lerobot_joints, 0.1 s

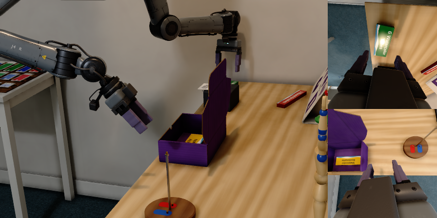R joints -59 31 -6 135 6 -35 20, 245 -262 175, 63 9 -77, 15 -99 0, 56. L joints 7 10 52 78 31 -101 -1, 273 596 94, -2 -17 -98, 99 -13 0, 77. Torso joints 689. Base. Camera 809 -1534 730, -34 87 -35, 94 35 -5
{"right_j1.pos": -58.6, "right_j2.pos": 31.2, "right_j3.pos": -5.7, "right_j4.pos": 135.0, "right_j5.pos": 6.3, "right_j6.pos": -35.1, "right_j7.pos": 19.9, "right_grip.pos": 59, "left_j1.pos": 6.8, "left_j2.pos": 9.9, "left_j3.pos": 52.2, "left_j4.pos": 78.5, "left_j5.pos": 30.8, "left_j6.pos": -100.9, "left_j7.pos": -1.3, "left_grip.pos": 81, "t1.pos": 689.0, "forward.pos": 0.0, "left.pos": 0.0, "turn_left.pos": 0.0}

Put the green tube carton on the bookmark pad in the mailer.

{"right_j1.pos": -58.5, "right_j2.pos": 31.1, "right_j3.pos": -5.8, "right_j4.pos": 134.9, "right_j5.pos": 6.4, "right_j6.pos": -35.1, "right_j7.pos": 19.8, "right_grip.pos": 59, "left_j1.pos": 9.7, "left_j2.pos": 9.6, "left_j3.pos": 55.2, "left_j4.pos": 71.2, "left_j5.pos": 30.4, "left_j6.pos": -94.0, "left_j7.pos": -3.7, "left_grip.pos": 81, "t1.pos": 689.4, "forward.pos": 0.0, "left.pos": 0.0, "turn_left.pos": 0.0}
